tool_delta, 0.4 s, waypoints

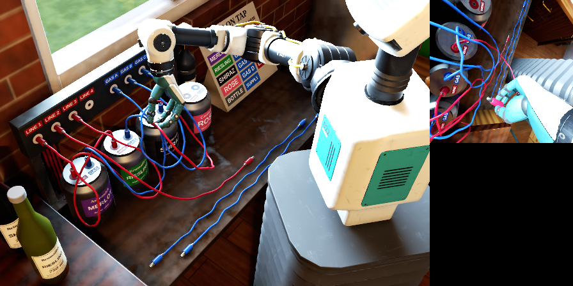R -152 848 900, -46 73 -51, 74 63 23, 10, tips 14 35 124, 22 59 127, 4 61 125, -13 55 122, -27 54 109. Base. Camera 1187, 1 72 69, 100 -1 0

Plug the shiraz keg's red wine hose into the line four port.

R499498501499500501490t503520493i499485495m500494497r500497499l500501500 B500500500
